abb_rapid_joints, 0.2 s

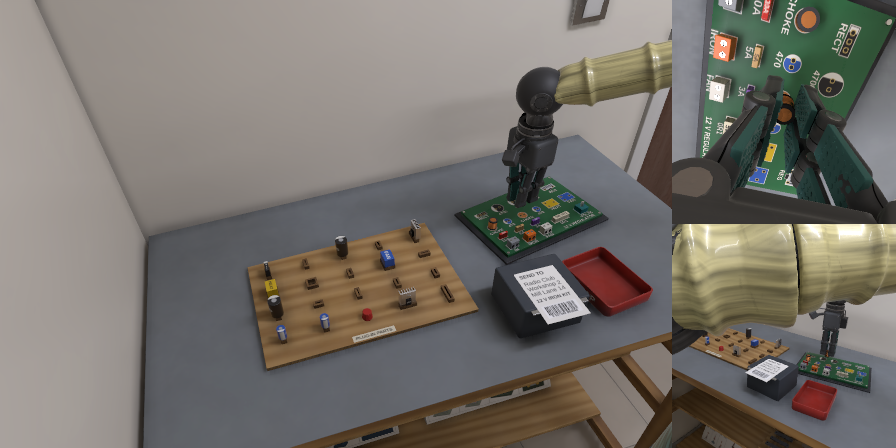R joints 119 68 47 110 -85 -72 -42, 660 -453 81, 0 0 -100, 98 -20 0, 13. Torso joints 680. Base. Camera 171 311 766, 65 -40 -65, -59 -80 -9
MoveAbsJ [118.7,68.4,47.3,109.6,-85.3,-72.0,-41.6], vmax, fine, tool0;
g_MoveTo 13.3;
Set_torso [679.6];
Set_base [0.0,0.0,0.0];

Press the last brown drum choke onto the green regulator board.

MoveAbsJ [117.1,69.0,47.2,109.0,-86.6,-71.1,-42.7], vmax, fine, tool0;
g_MoveTo 6.7;
Set_torso [680.9];
Set_base [0.1,0.1,0.0];
